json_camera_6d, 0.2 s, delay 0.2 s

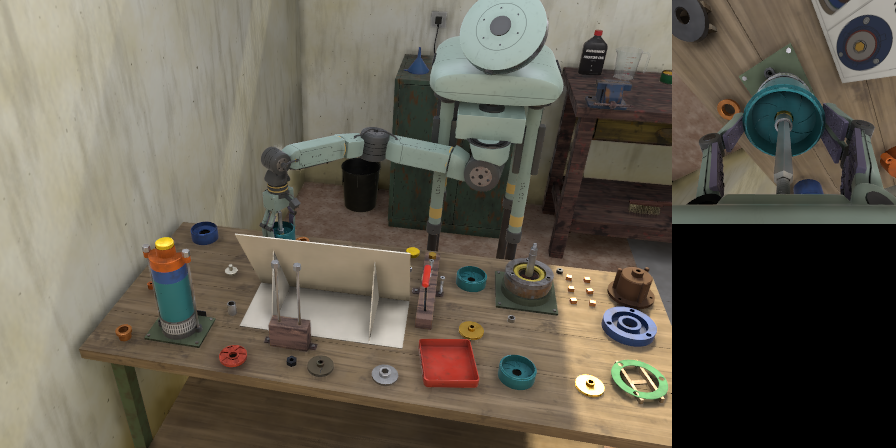R -176 20 1879, 1 85 53, -67 40 -63, 91. Base. Camera 1142, 0 -85 -53
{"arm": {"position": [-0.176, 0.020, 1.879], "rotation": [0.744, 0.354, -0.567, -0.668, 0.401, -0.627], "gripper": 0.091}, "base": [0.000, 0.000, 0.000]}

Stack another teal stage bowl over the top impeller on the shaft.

{"arm": {"position": [-0.176, 0.021, 1.880], "rotation": [0.749, 0.351, -0.562, -0.663, 0.403, -0.631], "gripper": 0.103}, "base": [0.000, 0.000, 0.000]}
